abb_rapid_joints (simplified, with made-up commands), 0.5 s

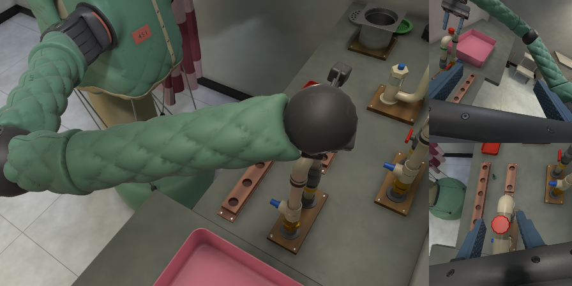R joints 112 49 -95 80 -43 93 -72, 830 -291 305, -18 56 -81, 95 31 1, 48. L joints 78 43 -35 126 -72 58 15, 561 37 454, 12 -96 -26, -97 -17 18, 110. Torso joints 467. Base. Camera 954 -723 817, -40 49 -77, 83 56 -8
T_ROB_R: MoveAbsJ [112.2,49.4,-95.4,80.3,-43.4,92.7,-71.6], v10, fine, tool0;
T_ROB_R: g_MoveTo 48.1;
T_ROB_L: MoveAbsJ [78.5,42.7,-34.7,125.7,-71.7,58.0,15.2], v10, fine, tool0;
T_ROB_L: g_MoveTo 110.0;
Set_torso [467.4];
Set_base [0.0,0.0,0.0];

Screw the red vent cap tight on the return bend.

T_ROB_R: MoveAbsJ [118.2,46.4,-101.0,83.8,-57.9,95.6,-68.9], v50, fine, tool0;
